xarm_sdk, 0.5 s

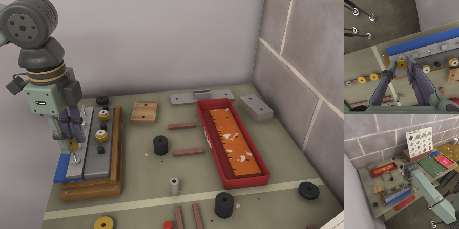R 671 -42 110, 0 0 -100, 95 33 0, 26. Base. Camera 391 -442 484, 71 39 -59, 47 -88 -3
arm.set_servo_cartesian([671.0, -42.2, 109.6, 180.0, 0.0, 109.0])
arm.set_gripper_position(181)
base.move(0.0, 0.0, 0.0)

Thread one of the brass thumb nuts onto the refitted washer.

arm.set_servo_cartesian([671.1, -42.1, 103.6, 180.0, 0.0, 109.5])
arm.set_gripper_position(107)
base.move(-0.2, 0.1, 0.0)
